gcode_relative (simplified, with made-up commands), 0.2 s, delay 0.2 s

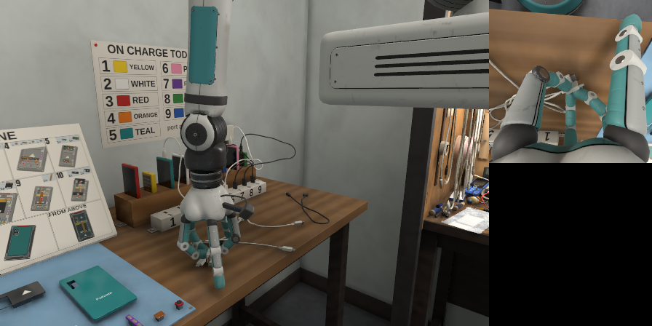R 423 164 22, 0 0 -100, 77 64 0, 7, tips 0 -11 133, 100 -32 140, 7 10 133, -6 9 134, -95 -31 143. Base. Camera -32 560 354, 65 -72 -23, -74 -67 -1

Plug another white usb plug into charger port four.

G91 G1 X-14.0 Y-25.9 Z-0.7 A0.2 B0.0 C13.0 S0.0
M100 (little) 1.1 0.5 0.5
